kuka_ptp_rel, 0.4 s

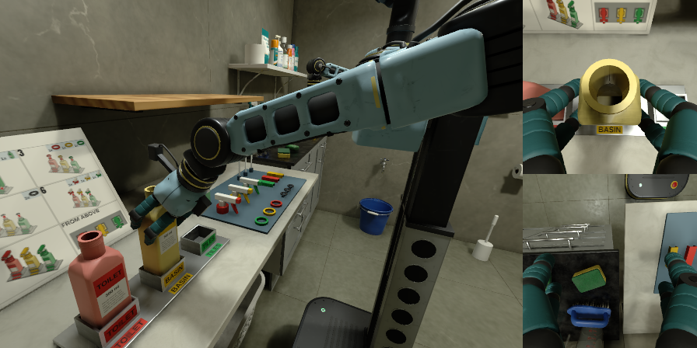R joints 154 90 -138 127 -80 102 129, 348 -347 255, 0 0 -100, 0 100 0, 112, tips 19 -66 131, 19 66 131, -19 66 131, -19 -66 131. L joints 79 116 -100 118 -101 30 -83, 402 522 135, 64 3 -77, 4 -100 -1, 50, tips 19 33 131, 19 -33 131, -19 -33 131, -19 33 131. Torso joints 770. Base. Camera 70 795 376, 39 -86 -34, -90 -43 4

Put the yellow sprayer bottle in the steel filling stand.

R: PTP_REL {A1 -0.01, A2 -0.10, A3 -0.02, A4 -0.03, A5 0.04, A6 -0.06, A7 0.02}
L: PTP_REL {A1 -0.58, A2 -1.29, A3 -1.89, A4 -1.14, A5 -1.67, A6 -2.30, A7 1.16}
L: GRIP(34.7)
